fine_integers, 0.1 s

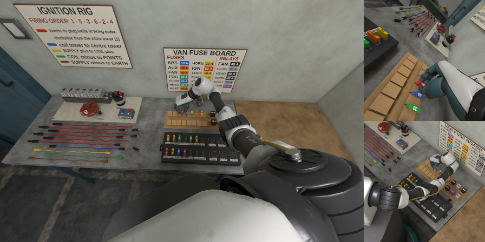R 546 -262 44, 0 1 -100, 46 89 1, 6, tips 15 35 125, 24 55 126, 6 56 126, -10 40 66, -21 39 59. Base. Head -25 55. Camera 58 -35 720, 52 -24 -82, -42 -91 0
54594,-26208,4361,-7431,-30516,-93,561,1455,3495,12489,2358,5544,12586,615,5568,12553,-979,4020,6583,-2130,3932,5941,0,0,0,-4371,9611

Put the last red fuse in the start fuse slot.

54593,-26247,4336,-7434,-30514,-93,0,1756,5595,11689,2158,4544,12186,515,4668,12053,-979,4020,6302,-2030,3932,5641,-1,-3,-1,-4373,9609
